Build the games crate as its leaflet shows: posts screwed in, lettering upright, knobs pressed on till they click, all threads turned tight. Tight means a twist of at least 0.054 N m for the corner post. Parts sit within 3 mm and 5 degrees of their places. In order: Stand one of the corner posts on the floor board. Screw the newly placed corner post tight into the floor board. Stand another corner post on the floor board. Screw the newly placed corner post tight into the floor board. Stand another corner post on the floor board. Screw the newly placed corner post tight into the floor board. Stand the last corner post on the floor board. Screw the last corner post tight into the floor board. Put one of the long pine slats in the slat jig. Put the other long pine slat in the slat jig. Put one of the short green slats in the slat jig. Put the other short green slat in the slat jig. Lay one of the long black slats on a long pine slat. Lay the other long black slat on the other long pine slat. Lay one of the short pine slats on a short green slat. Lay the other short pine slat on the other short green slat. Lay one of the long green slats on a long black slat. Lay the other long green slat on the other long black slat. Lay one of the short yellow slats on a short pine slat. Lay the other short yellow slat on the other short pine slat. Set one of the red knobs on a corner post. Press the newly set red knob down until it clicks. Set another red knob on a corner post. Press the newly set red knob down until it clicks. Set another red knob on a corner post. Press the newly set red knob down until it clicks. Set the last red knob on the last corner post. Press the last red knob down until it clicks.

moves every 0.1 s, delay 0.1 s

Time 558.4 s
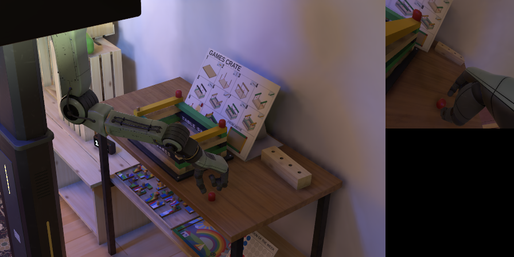C531 R515809659500600500596500527019t520529649i520583650m508553589r487549580e406744678

R499515501
R498511499
R499506499
hold
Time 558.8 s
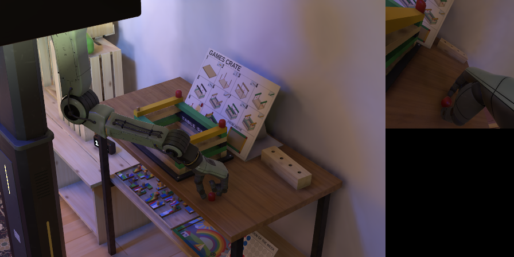C531 R515816660500600499596500527019t520529649i520583650m508553589r487549580e406744678

R499501499
hold
Rt500501500i500498500
Rt500505500i500495500
Ri500495500
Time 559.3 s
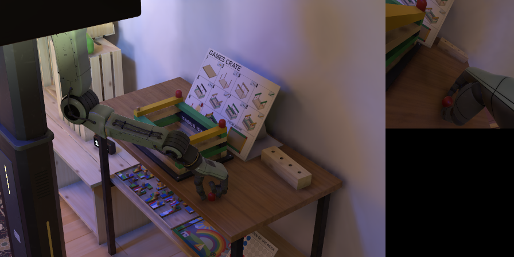C531 R515816660500600499596500527018t520530649i521582650m508553589r487549580e406744678

Rt500504500i500494500
Rt500504500i501494500
Rt500504500i501494500
Rt500501499i500497499
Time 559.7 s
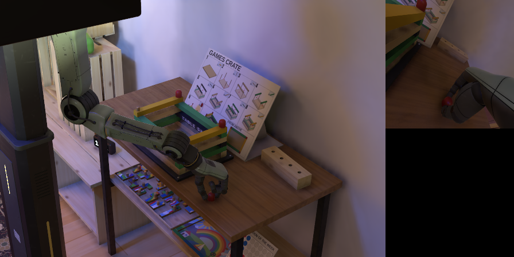C531 R515816660500600499596500527010t520535649i521575651m508553590r487549580e406744678

Rt500505499i500493498m500500498r500500498
Rt501511497i502489496m500500496r500500496
Rt501513497i502489497
Rt501514497i502488497m500500496r500500497
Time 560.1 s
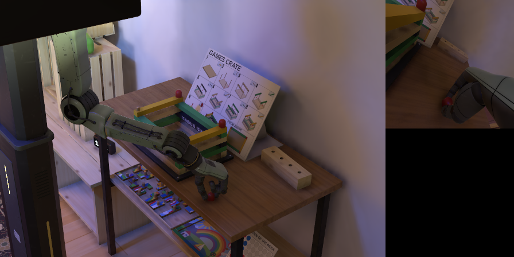C531 R515816660500600499596500527009t520535649i521573650m508553587r487549577e406744678

Rm500500496r500500497
Rm500500496r500500497
Rm500500496r500500497
Rm500500496r500501497
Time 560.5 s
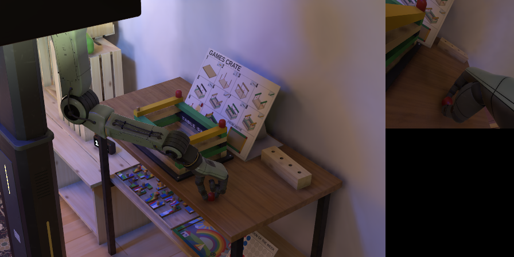C531 R515816660500600499596500527008t520536649i521574650m508553582r487549573e406744678

R499498499
R500489500m500500497r500501497
R501478502
R505469512m500501497r500501498
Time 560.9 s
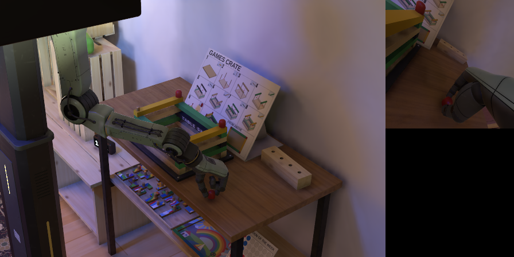C531 R515813660500600499596500527008t520536649i521574650m508553578r487550569e406744678

R508462524
R505461533
R499464538
R493467541
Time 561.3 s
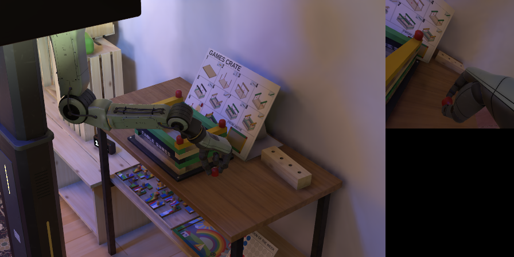C531 R518796672500600499596500527009t520536649i521574650m508554575r487551568e404744679

R488470543
R485472544
R483474544
R480477544t502512497r500501499
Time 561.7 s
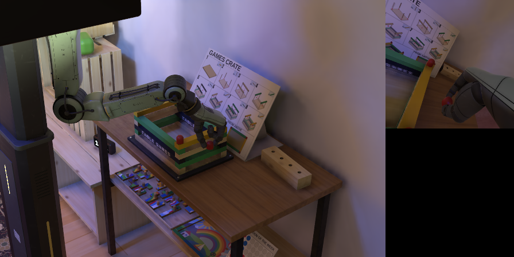C531 R513782692500600499596500527009t520536649i521574650m508554575r487551568e399743679

R477479544
R475482542501502501500
R474484539501504500500
R472487537501505500500
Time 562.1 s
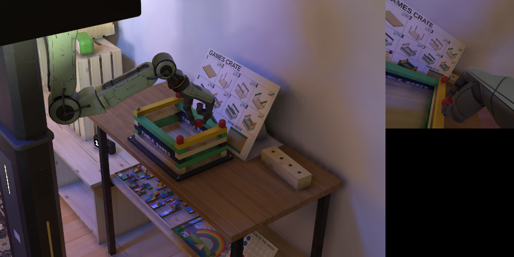C531 R503773711500600499597500524009t520536649i521574650m508554575r487552567e394743677

R471489535501506501500
R471492533501506501500
R469494531501505501500
R467495530501505501500
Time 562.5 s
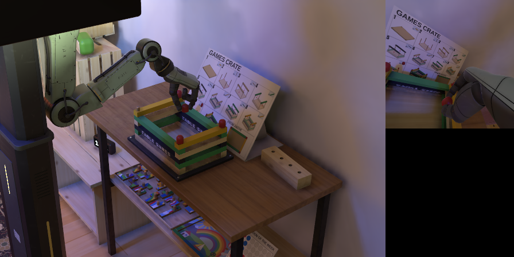C531 R491768727501600499599500515009t520536649i521574650m508554575r487552567e392743672

R466497528501506501500
R464500526501506501500
R462502524501506501500
R460505521500506501500
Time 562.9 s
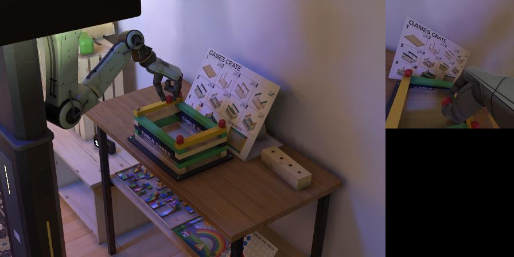C531 R476766739501600500600499506009t520536649i521574650m508554575r487552567e394743667

R457508519500505501500
R455510516500505501500
R455513512500506502500
R462513507500505502500
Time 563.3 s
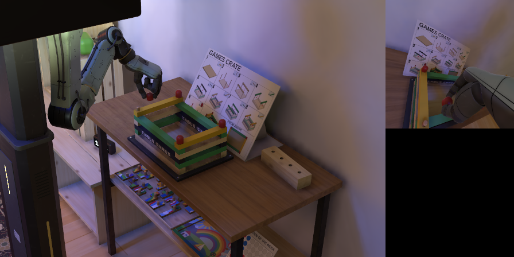C531 R457769747502600500600498497009t520536649i521574650m508554575r487552567e398742664

R473511503
R485507501500501502500
hold
hold
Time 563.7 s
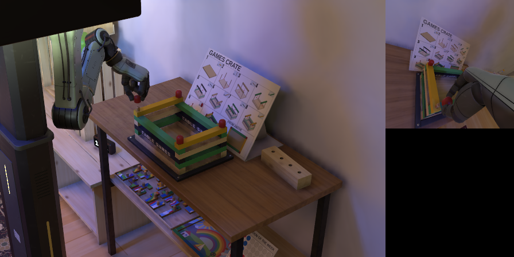C531 R448772748501600501600499493009t520536649i521574650m508554575r487552567e401742663

hold
Rt502513496
R498501499
hold
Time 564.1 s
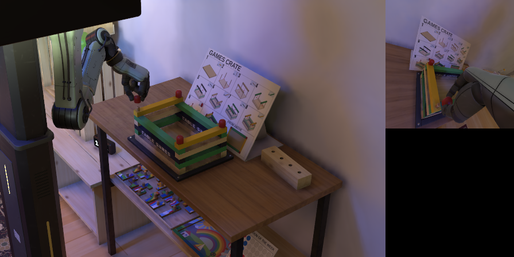C531 R448772748500600501600500493009t520536649i521574650m508554575r487552567e401742663

R497502499
hold
hold
hold
R499506503
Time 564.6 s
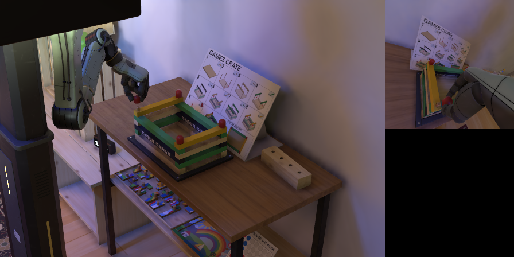C531 R448773748500600501600500493008t521536648i521574651m508554575r487552567e401742663

R500512506
R499514505
R499513503
R499511501
